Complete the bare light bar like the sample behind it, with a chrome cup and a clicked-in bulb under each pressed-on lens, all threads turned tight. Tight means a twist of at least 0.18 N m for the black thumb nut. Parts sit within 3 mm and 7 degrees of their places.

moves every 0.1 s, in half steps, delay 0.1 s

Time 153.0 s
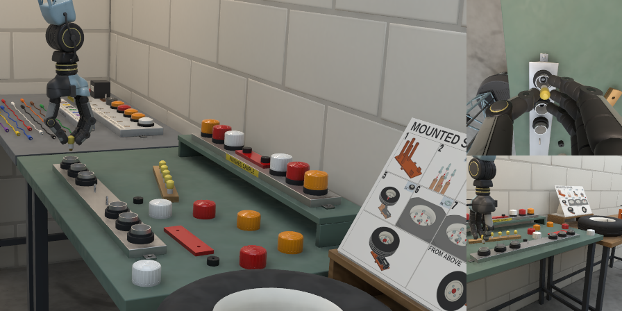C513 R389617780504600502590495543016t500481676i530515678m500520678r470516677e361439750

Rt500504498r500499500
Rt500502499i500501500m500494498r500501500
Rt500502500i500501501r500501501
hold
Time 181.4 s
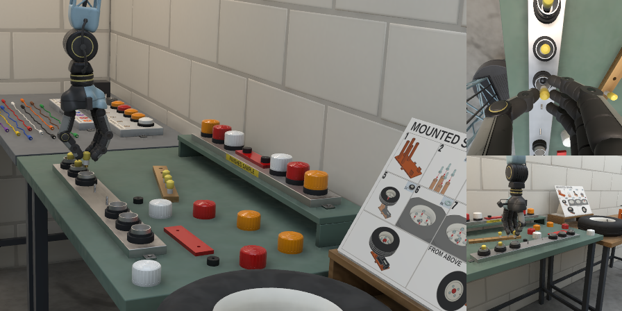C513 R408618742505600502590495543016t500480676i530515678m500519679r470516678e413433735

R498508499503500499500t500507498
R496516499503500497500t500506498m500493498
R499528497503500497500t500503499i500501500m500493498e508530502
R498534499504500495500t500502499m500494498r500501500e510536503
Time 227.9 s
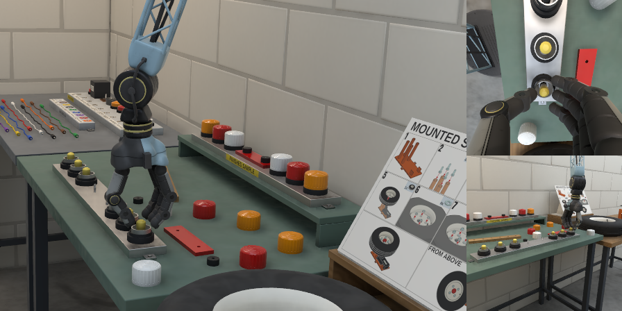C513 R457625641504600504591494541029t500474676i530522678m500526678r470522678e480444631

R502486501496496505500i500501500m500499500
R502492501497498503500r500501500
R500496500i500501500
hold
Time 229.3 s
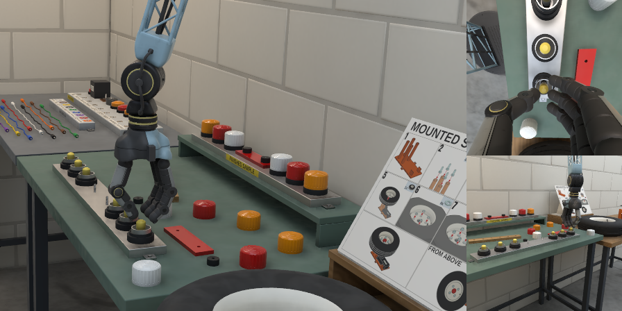C513 R457623641501600501591499541011t500482676i530516678m500516678r470516678e479440637

R500510500500496500500t500505500i500495500m500495500r500495500
R500512500t500505500i500495500m500495500r500495500
R500516500t500505500i500495500m500495500r500495500
R500518500t500501500i500499500m500499500r500499500
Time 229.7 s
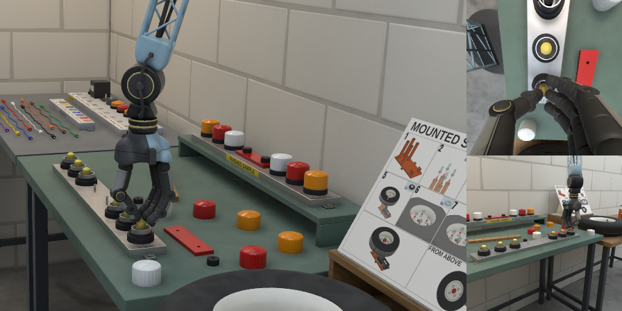C513 R457625641501600501590499543001t500487676i530510678m500511678r470510678e479443637

R500524500t500504498i500499499m500497499r500499499
R500530500
R500528500
hold
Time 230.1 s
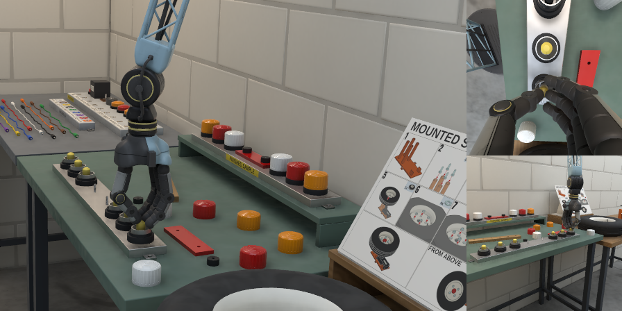C513 R457626641501600501590499543001t500487675i530508677m500512677r470508677e480443637

R502518501
R502510501
R500502500
R500498500
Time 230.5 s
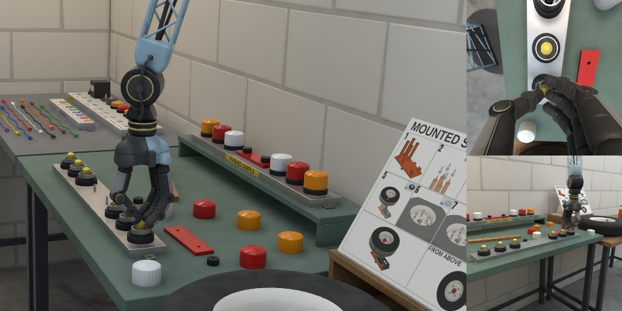C513 R457625641501600501590499543001t500487675i530508677m500512678r470508677e479443637

R500498500
hold
hold
R500492500t500502500m500497499
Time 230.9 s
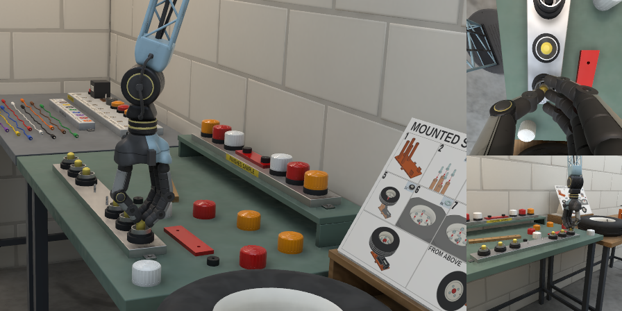C513 R457625641501600501590499543000t500488675i530508677m500511678r470508677e479442637

R501482498t500501500m500499500
R502474488t500498500i500502500m500502500r500502500
R505472472t500493501i500506501m500505500r500506501
R511480445t500490501i500510501m500508500r500510501
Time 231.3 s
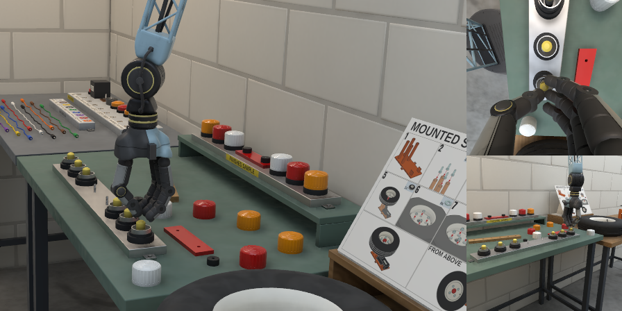C513 R457621639501600501590499543000t500488675i530509677m500511678r470509677e479439636

R515492419t500487501i500512501m500510500r500512501
R518498403t500487500i500513500m500511500r500513500
R517498398t500487500i500513500m500512500r500513500
R515500404t500487500i500512500m500512500r500512500
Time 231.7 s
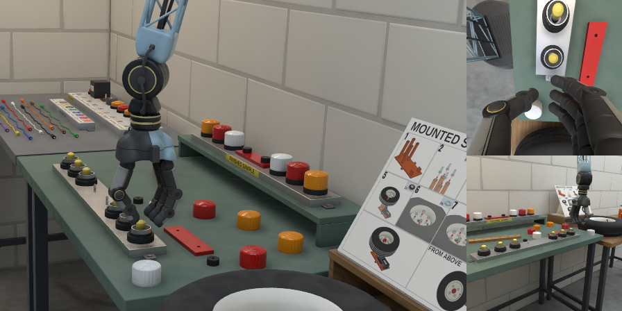C513 R461619621501600501590499543024t500475676i530522678m500522678r470522678e478436621

R516502415t500487500i500512500m500512500r500512500
R515504425t500487500i500512500m500512500r500512500
R511508437t500487500i500512500m500512500r500512500
R507514456t500490500i500510500m500510500r500510500
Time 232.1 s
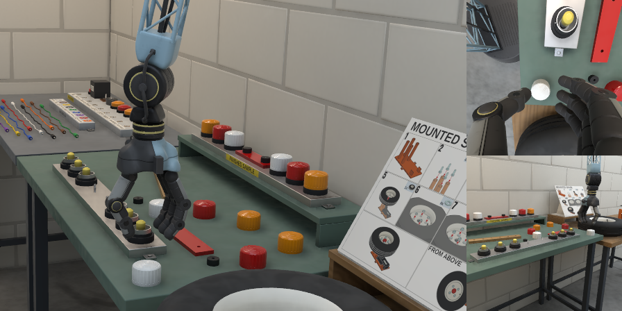C513 R464619604501600501590499543052t500461676i530536678m500536678r470536678e476435602

R504518474
R504518489
R499516496i500502500r500502500
hold
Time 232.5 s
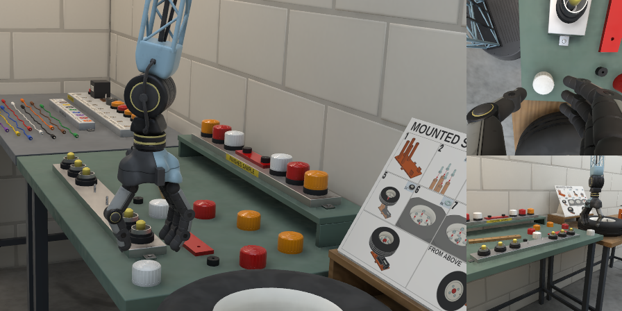C513 R465623598500600501590499543068t500453676i530544678m500544678r470544678e475439596

R499502502
hold
hold
hold
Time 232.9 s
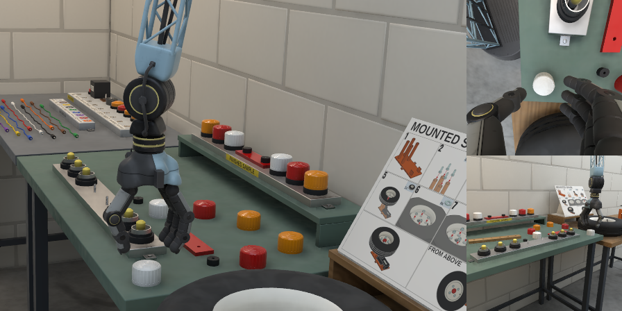C513 R465624599501600501590499543068t500453676i530545678m500544678r470545678e475440596

R501506498497500501500
R499516497
R498528499
R499536497
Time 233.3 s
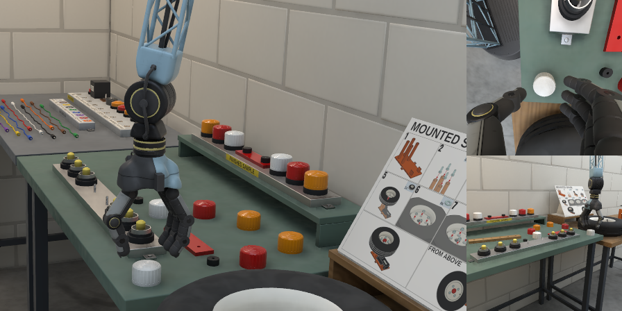C513 R465626598500600500590500543068t500453676i530545678m500544678r470545678e476441598

R498538499
R500534500
R497530501
R498524499
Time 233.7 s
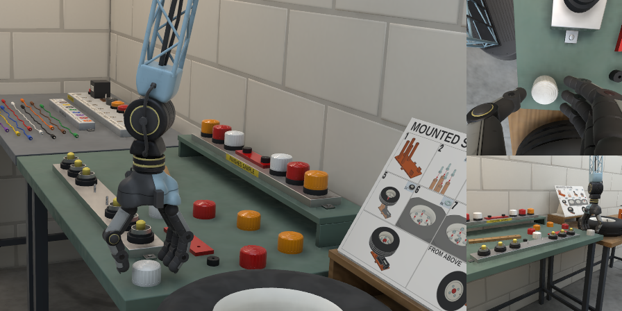C513 R465634598500600500590500543068t500453676i530545678m500544678r470545678e477449597

R500516500
R500508500
hold
hold
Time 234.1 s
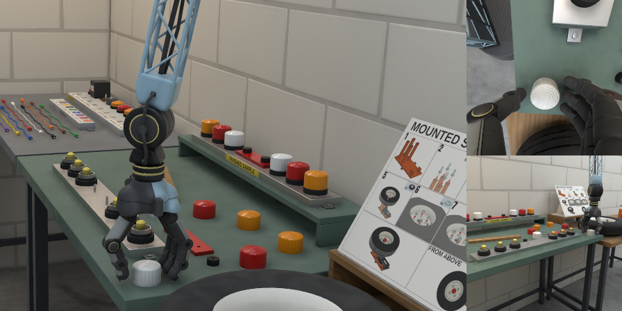C513 R465637598500600500590500543068t500453676i530545678m500544678r470545678e478453597

R500500500
hold
Rt500502500i500498500m500498500r500498500
Rt500505500i500495500m500495500r500495500
R500500500499502502500t500509500i500491500m500491500r500491500
Rt500511500i500489500m500489500r500489500
R500500500500504500500t500512500i500488500m500488500r500488500
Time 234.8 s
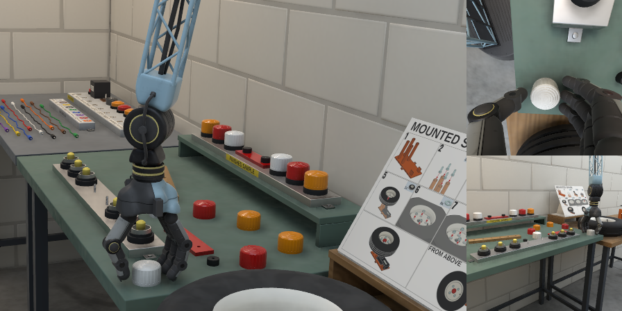C513 R465637598500600500590500543060t500457676i530541678m500540678r470541678e478453598

Rt500508500i500488500m500493500r500488500
R500500500500502500500t500511497i500496499m500493498r500496499
R499500502500502500500t500524492i500493497m500485495r500493497
R499500502500502500500t500534486i500489495m500478493r500489495
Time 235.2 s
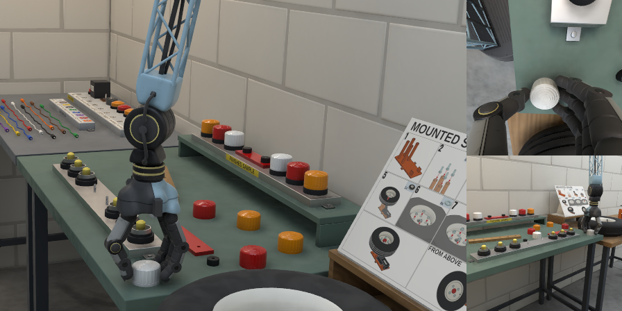C513 R465637598499600500591501541051t500463676i530528678m500537679r470528678e478453597

R500500500500504500500t500530488m500475493
R500498500t500531488i500485496m500467491r500488497
R500490500t500530489
R499476502
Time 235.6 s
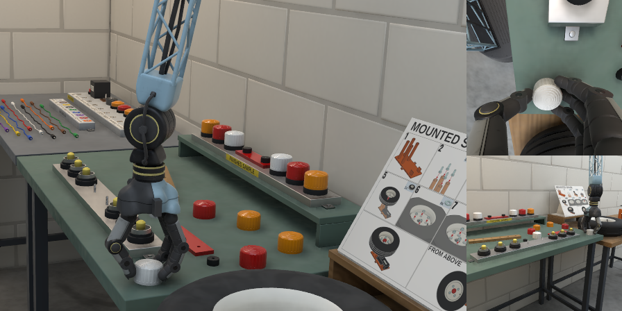C513 R465637598499600500592501539049t500469674i530526676m500540679r470524676e477452597

R499458504r500490497
R497442510
R492428525
R487420542500498500500e492420537
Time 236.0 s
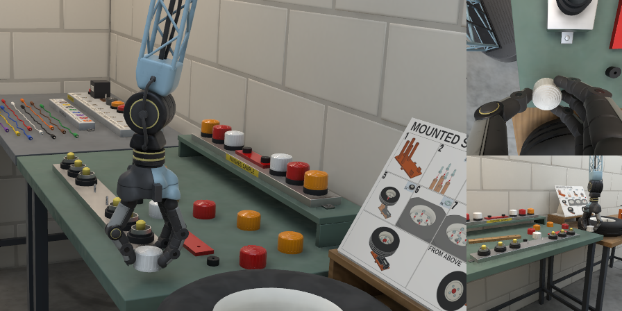C513 R465629599500600500592500539049t500468674i530526677m500540679r470524676e477445598

R480428565e495430557
R474444584e499448577
R470464595499498502500e503468591
R466480601
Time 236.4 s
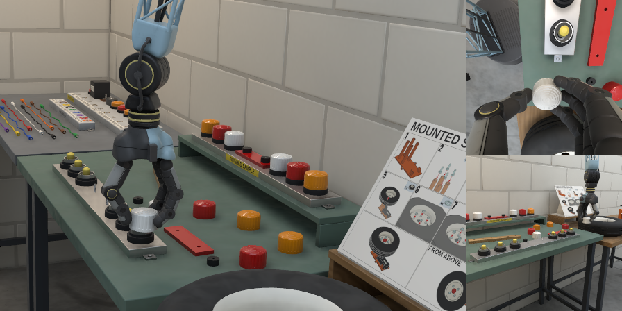C513 R460613612500600500592500540049t500468674i530526677m500540679r470524676e476430610

R466492602500498500500
R465498604500498500500
R467500605500498500500
R465500604500498500500
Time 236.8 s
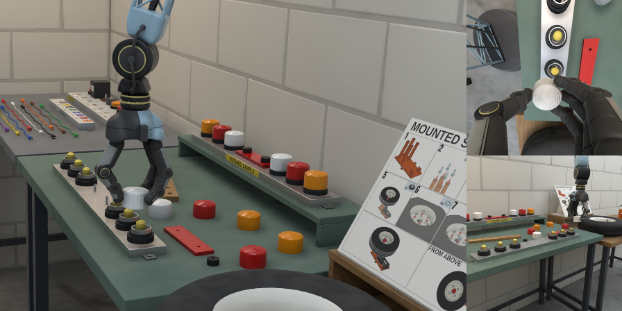C513 R452611637500600499591501541049t500468674i530526677m500540679r470524676e476429639

R465500604
R465502604502498501500
R467502599
R471502592500498500500e474506590
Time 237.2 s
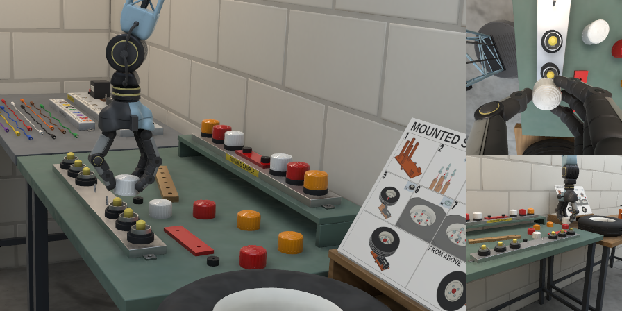C513 R444611660500600500591500542048t500468674i530526677m500540679r470524676e472430661

R475504580500498500500e475504580
R477506568e477508566
R483514547e486516546
R491522529e497522524
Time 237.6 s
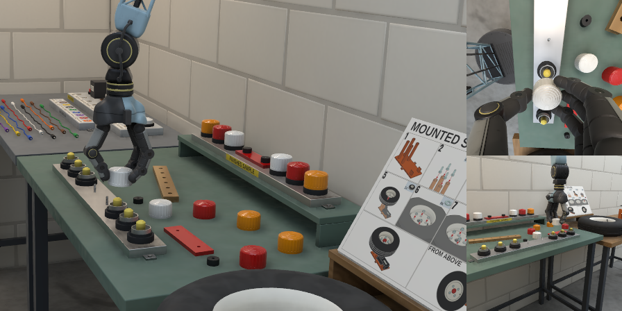C513 R439612675500600499590501543048t500468674i530526677m500540679r470524676e467430674

R496522511
R499518502
R500510500
hold
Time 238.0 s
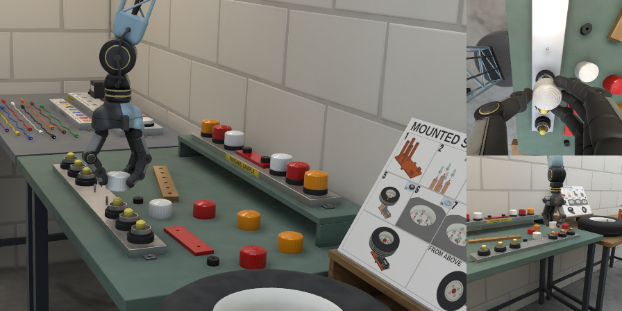C513 R438616679499600500590501543048t500468674i530526677m500540679r470524676e467435678

hold
hold
hold
R498506499501500498500
R498516499501500496500
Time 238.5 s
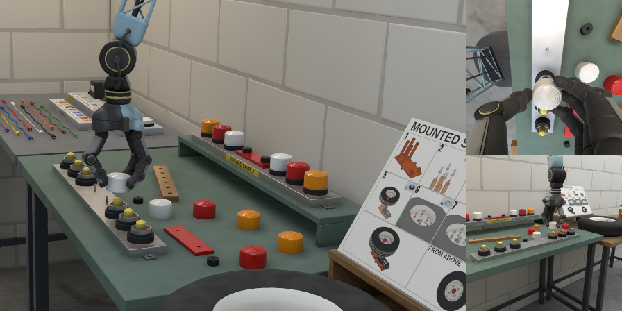C513 R438617679500600500590500543048t500468674i530526677m500540679r470524676e467436678

R496530499502500494500
R496538499502500494500
R498536499
R500530500
